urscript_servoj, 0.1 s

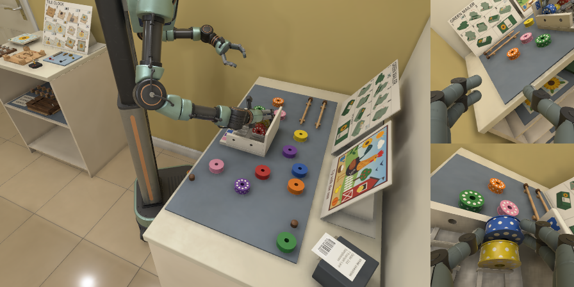R joints -22 31 93 102 -35 -26, 449 -279 77, 70 56 -45, 72 -53 45, 47, tips 0 -31 145, 12 31 146, -12 35 147. L joints -19 15 107 77 -48 -18, 452 137 145, 60 -71 -37, -76 -36 -54, 55, tips 0 37 145, 12 -35 146, -12 -36 147. Torso joints 907. Base. Camera 42 -1211 782, 16 74 -66, 98 -21 0
servoj([-0.3844, 0.5423, 1.6247, 1.7746, -0.6043, -0.4610]) # right
rq_move(159) # right
set_thumb([0.000, -0.031, 0.145]) # right
set_index([0.012, 0.031, 0.146]) # right
set_middle([-0.012, 0.035, 0.147]) # right
servoj([-0.3323, 0.2635, 1.8717, 1.3462, -0.8450, -0.3223]) # left
rq_move(143) # left
set_thumb([0.000, 0.037, 0.145]) # left
set_index([0.012, -0.035, 0.146]) # left
set_middle([-0.012, -0.036, 0.147]) # left
set_torso([0.907])
set_base([0.000, 0.000, 0.0000])

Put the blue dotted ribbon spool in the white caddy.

servoj([-0.3618, 0.5151, 1.5736, 1.7875, -0.6230, -0.5093]) # right
rq_move(188) # right
set_thumb([0.000, -0.022, 0.143]) # right
set_index([0.012, 0.029, 0.145]) # right
set_middle([-0.012, 0.021, 0.144]) # right
set_thumb([0.000, 0.036, 0.145]) # left
